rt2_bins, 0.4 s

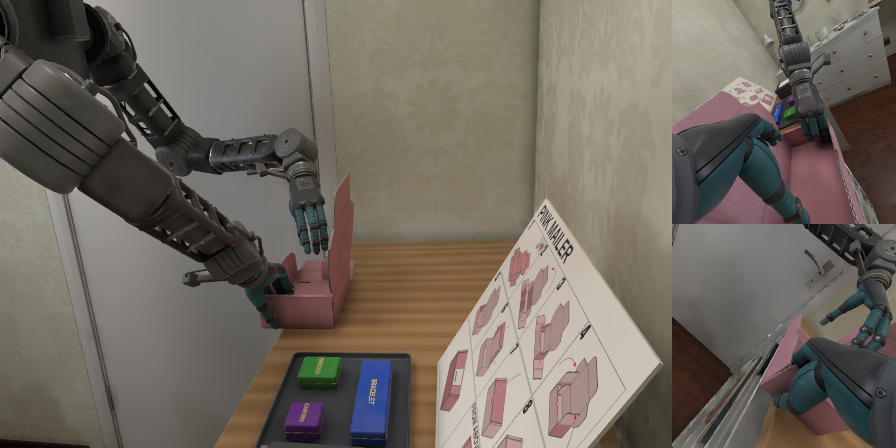R 403 -63 841, 22 9 -97, 14 98 13, 8, tips 15 35 124, 21 58 126, 4 58 125, -12 57 122. L 462 66 936, 4 -18 -98, -18 97 -18, 96, tips 15 12 123, 21 -105 124, 4 -107 126, -13 -107 122. Base. Camera 535 -976 1283, -1 96 -28, 100 -1 -7

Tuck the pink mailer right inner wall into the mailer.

0 128 128 128 128 128 128 255 128 130 127 128 127 127 128 128 128 128 128 128 130 135 119 142 128 122 55 128 114 130 128 141 129 128 138 128 128 137 128 128 128 128
